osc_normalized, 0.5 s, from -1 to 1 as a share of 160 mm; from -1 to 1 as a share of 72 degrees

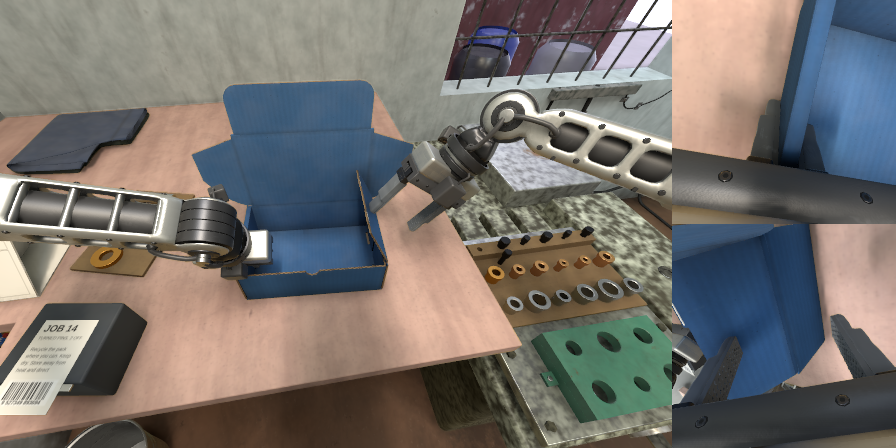R 445 -105 121, -4 57 -82, 7 -82 -57, 82. L 414 163 24, 38 4 -92, 9 -100 -1, 9. Base. Head 0 49. Camera 116 -1 470, 66 0 -75, 0 -100 0

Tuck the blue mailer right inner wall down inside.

[-0.017, 0.191, -0.101, -0.026, -0.003, -0.001, -0.29, 0.000, 0.000, 0.000, 0.002, -0.001, -0.002, 0.88, 0.000, 0.000, 0.000, 0.000, 0.000]
